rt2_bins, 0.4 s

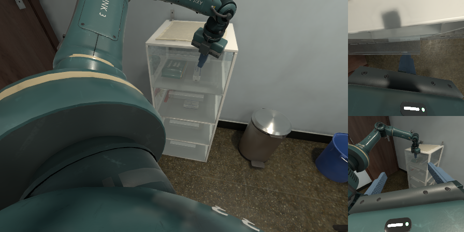R 412 -48 559, -2 100 -7, 99 3 13, 110. L 500 504 389, 5 32 -94, 45 -85 -27, 0. Camera 75 68 681, 40 59 -70, 83 -56 0

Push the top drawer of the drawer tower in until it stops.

0 128 128 128 128 128 128 0 142 141 128 128 128 128 255
